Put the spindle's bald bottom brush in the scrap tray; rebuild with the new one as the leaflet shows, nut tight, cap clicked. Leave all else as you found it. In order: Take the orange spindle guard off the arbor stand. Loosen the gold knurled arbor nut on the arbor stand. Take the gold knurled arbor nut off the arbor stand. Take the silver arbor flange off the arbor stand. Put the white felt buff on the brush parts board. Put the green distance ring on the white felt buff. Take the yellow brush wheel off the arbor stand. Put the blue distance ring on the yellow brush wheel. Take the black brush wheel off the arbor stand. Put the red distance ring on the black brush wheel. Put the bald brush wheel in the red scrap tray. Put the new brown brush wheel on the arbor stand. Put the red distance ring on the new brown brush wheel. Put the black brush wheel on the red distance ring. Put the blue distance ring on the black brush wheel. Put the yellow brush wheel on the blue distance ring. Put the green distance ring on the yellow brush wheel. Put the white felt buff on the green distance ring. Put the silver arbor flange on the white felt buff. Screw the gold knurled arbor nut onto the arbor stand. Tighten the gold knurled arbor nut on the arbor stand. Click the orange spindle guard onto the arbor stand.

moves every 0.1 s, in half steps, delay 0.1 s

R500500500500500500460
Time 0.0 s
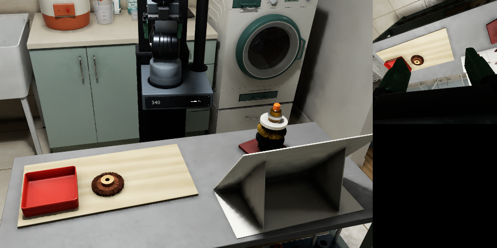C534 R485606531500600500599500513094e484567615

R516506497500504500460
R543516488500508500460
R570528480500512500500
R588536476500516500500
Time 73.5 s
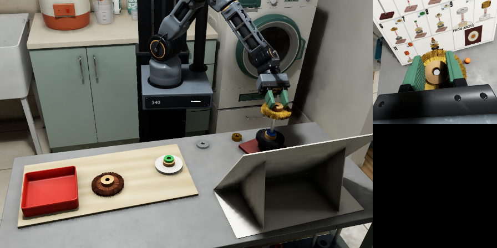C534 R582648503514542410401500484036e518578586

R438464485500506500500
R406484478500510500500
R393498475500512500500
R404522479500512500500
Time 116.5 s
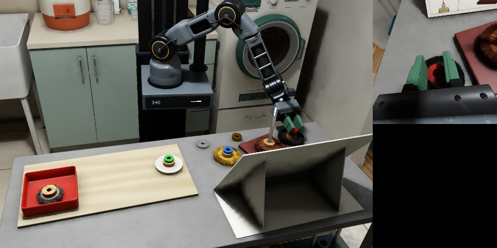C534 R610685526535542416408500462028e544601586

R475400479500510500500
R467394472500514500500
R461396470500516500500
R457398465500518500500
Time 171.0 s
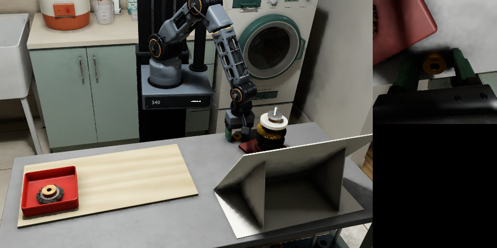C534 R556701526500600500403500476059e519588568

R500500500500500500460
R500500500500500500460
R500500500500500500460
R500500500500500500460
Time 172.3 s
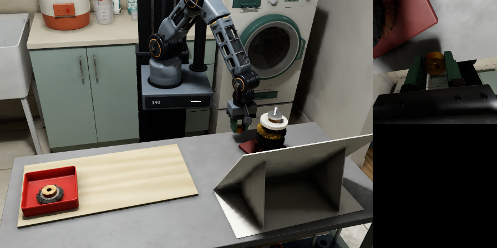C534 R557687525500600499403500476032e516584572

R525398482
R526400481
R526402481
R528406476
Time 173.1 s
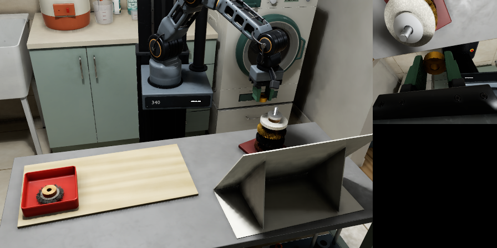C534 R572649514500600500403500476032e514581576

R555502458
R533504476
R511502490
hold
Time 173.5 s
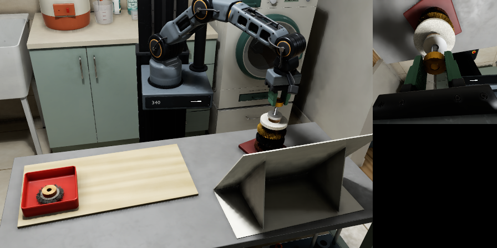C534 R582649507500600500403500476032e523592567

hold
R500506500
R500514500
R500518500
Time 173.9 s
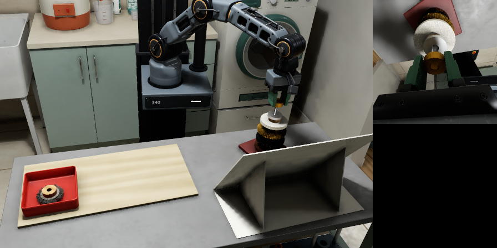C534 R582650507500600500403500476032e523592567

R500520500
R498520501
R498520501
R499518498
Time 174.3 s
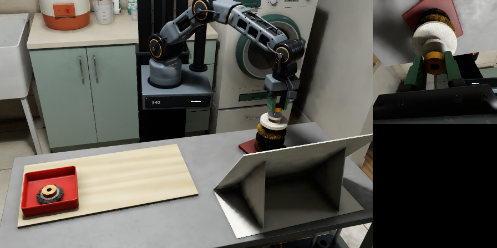C534 R582654507500600500403500476032e524592567

R499516498
R500510500
hold
hold
R499502498500546500500
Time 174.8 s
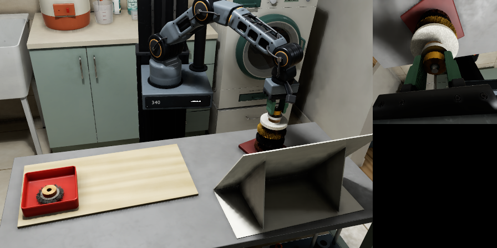C534 R582657507500600500403500476032e524593567

R499502498500594500500
R499502498500612500500
R499502498500612500500
R499502498500614500500
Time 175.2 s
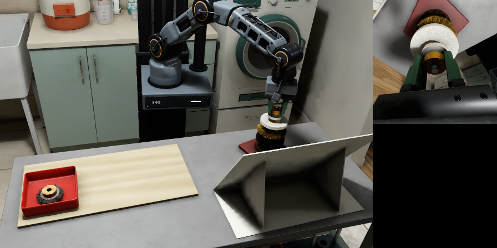C534 R582657507500600500404500529032e524593567

R497502499500614500500
R497502499501614502500
R497502499501614502500
R497502499501614502500
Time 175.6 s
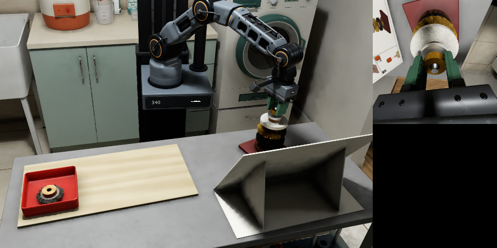C534 R582657507500600500457500590032e524593567

R498502501501612502500
R498502501501614502500
R498502501501614502500
R498502501501614502500
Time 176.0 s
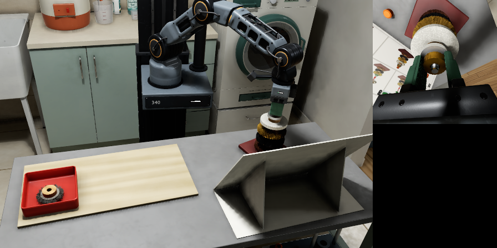C534 R582657507500600500538500592032e524593567

R498502501501614502500
R498502501501612502500
R498502501501614502500
R498502501501614502500
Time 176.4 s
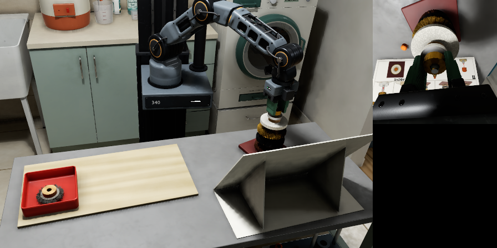C534 R582657507500600500594500534032e524593567

R498502501501614502500
R498502501501612502500
R498502501501614502500
R498502501500612500500
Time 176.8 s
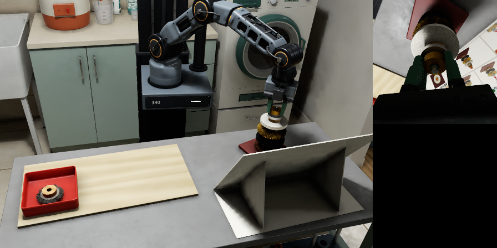C534 R582657507500600500588500452032e524593567

R499502503500614500500
R501502502500614500500
R500502500500612500500
R500502500500612500500
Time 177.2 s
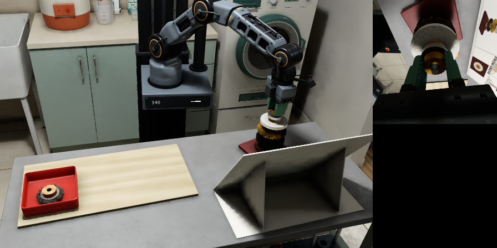C534 R582657507500600499524499403032e524593567

R500502500500606500500
R500502500500568500500
hold
R500500500500504500500
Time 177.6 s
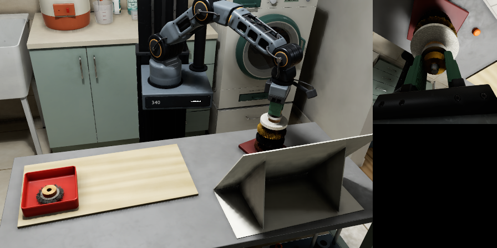C534 R582657507500600500456500410032e524593567

hold
hold
R500502500500500500513
hold
hold
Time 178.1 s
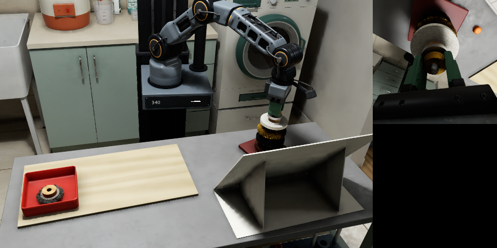C534 R582657507500600500454500411032e524593567

hold
R500498500500492500500
R500498500500452500500
R500500500502412499500
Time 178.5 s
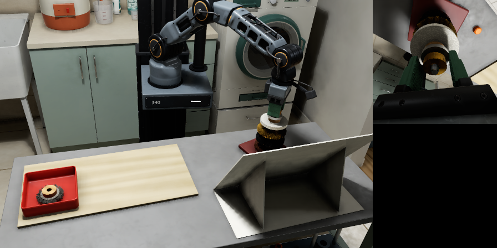C534 R582657507500600500456500410045e524593567

R500500500502392499500
R500500500500388500500
R500500500500386500500
R500498500500386500500
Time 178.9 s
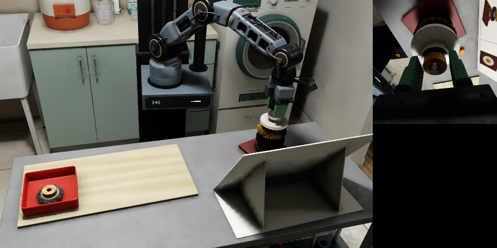C534 R582657507500600500527500404045e524593567

R499500498500386500500
R500500500502386499500
R500500500502388499500
R500500500500388500500
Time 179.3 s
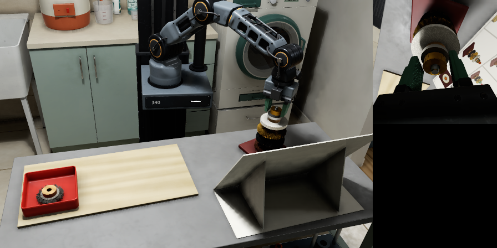C534 R582657507500600500594500465045e524593566

R498500501499386498500
R500498500500386500500
R499498498500386500500
R500500500500386500500
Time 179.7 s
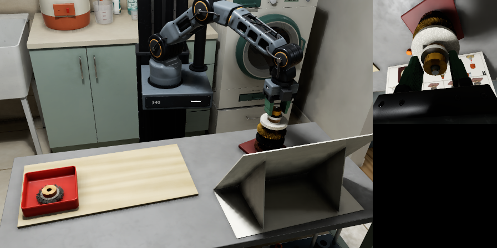C534 R582657507500600500593500536045e524593567

R498500501502388499500
R500500500502388499500
R500500500500386500500
R500500500500386500500
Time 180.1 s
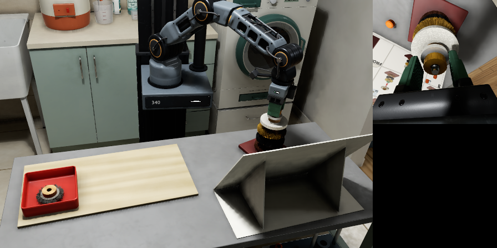C534 R582657507500600500536500593045e524593566

R500498500500386500500
R500500500500388500500
R500500500500386500500
R500500500500386500500
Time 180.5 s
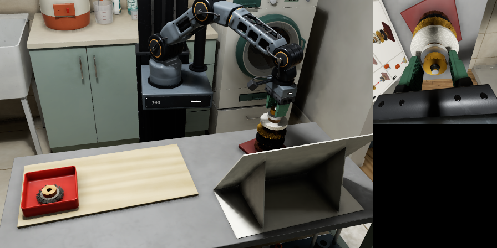C534 R582657507500600500455500589045e524593567

R500500500500386500500
R500500500502388499500
R500498500502388499500
R499500498499396498500
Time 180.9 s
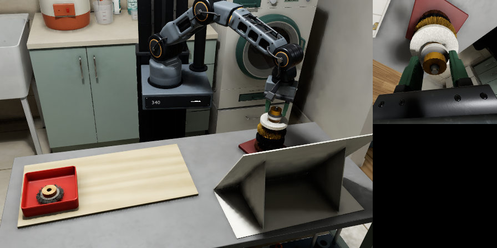C534 R582657507500600500403500526045e524593567

R500500500499432498500
hold
hold
R500500500500500500500
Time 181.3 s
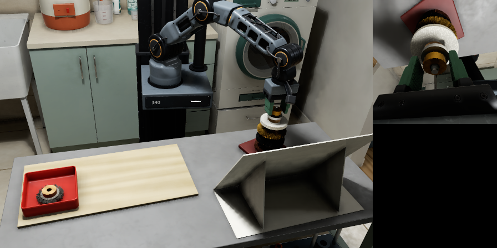C534 R582657507500600500403500476045e524593567

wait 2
R498500501500500500460
R498500501500500500460
R500498500500500500460
hold
R500500500500500500462
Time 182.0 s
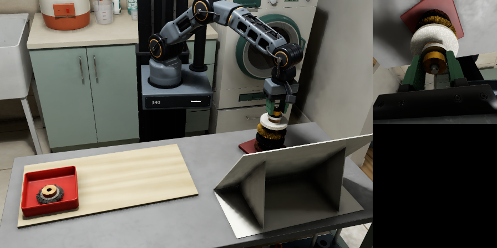C534 R582657507500600500403500476034e524593567

hold
R500500500500508500500
R500500500500548500500
R500500500500588500500
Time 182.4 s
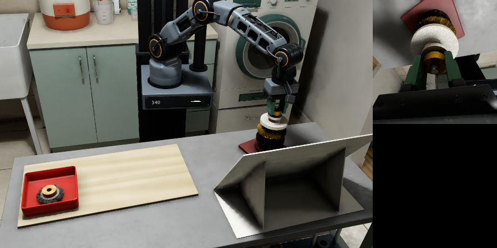C534 R582657507500600500402500482032e524593567

R500500500500608500500
R498500501500614500500
R498500501500614500500
R498500501501612502500
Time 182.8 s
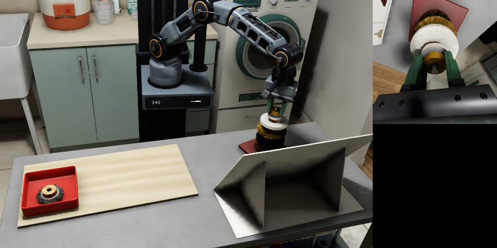C534 R582657507500600500418500557032e524593567

R498500501501612502500
R498500501501614502500
R498500501501614502500
R498500501501614502500
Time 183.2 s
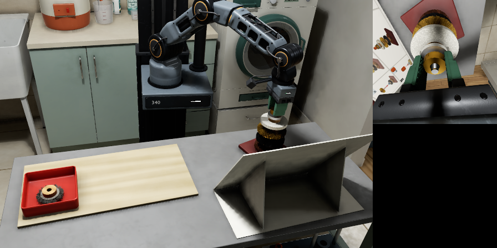C534 R582657507500600500487500599032e524593567

R498500501501614502500
R498500501501612502500
R498500501501612502500
R498500501501614502500
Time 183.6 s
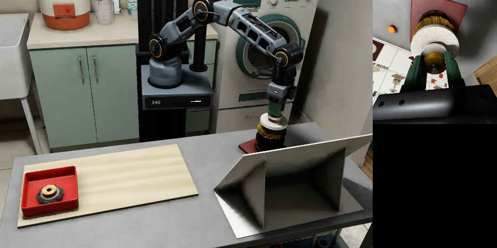C534 R582657507500600500565500576032e524593567

R498500501501614502500
R498500501501614502500
R498500501501612502500
R498500501501612502500
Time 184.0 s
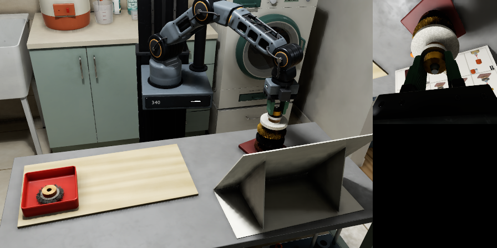C534 R582657507500600500600500503032e524593567

R498500501501614502500
R498500501501614502500
R498500501501614502500
R498500501500614500500
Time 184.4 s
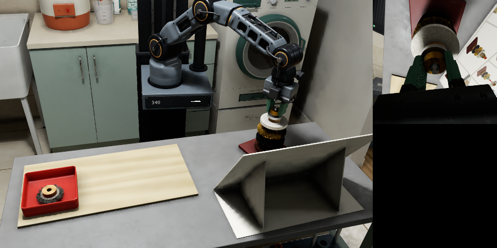C534 R582657507500600500569500428032e524593567

R498500501500614500500
R500500500501612502500
R500500500500614500500
R500500500500606500500
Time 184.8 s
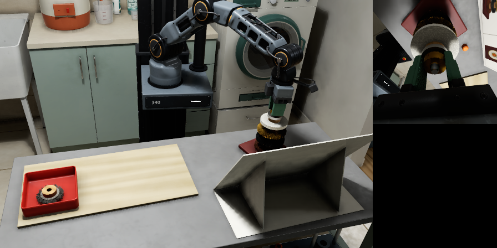C534 R582657507500600500493500400032e524593567

R500500500500568500500
hold
hold
hold
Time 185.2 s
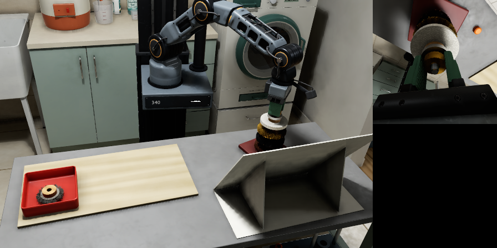C534 R582657507500600500454500411032e524593567

R500500500500500500513
hold
hold
hold
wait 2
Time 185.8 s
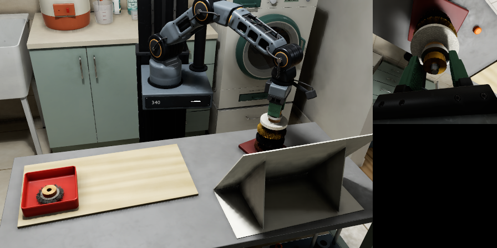C534 R582657507500600500454500411045e524593567

R500500500500474500500
R500500500500430500500
R500500500500400500500
R498500501502390499500
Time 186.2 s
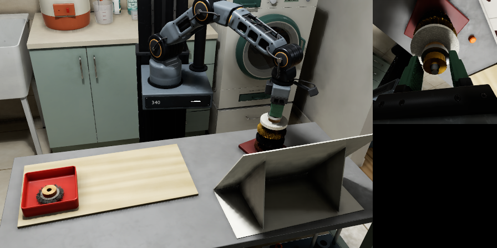C534 R582657507500600500486500401045e524593567

R498500501502386499500
R499500498500386500500
R500498500500388500500
R500498500500388500500
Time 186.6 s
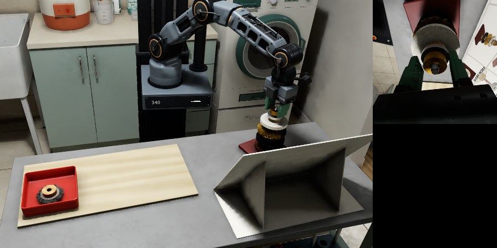C534 R582657507500600500563500423045e524593567

R500500500500386500500
R500500500500386500500
R500500500502386499500
R500500500502388499500
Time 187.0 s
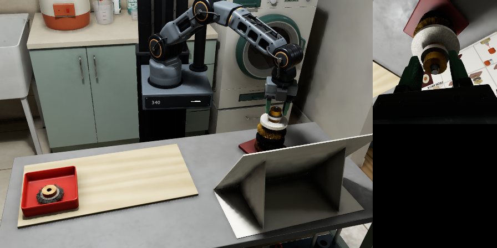C534 R582657507500600500600500496045e524593567

R500500500500388500500
R500500500500388500500
R500498500500388500500
R500500500500386500500
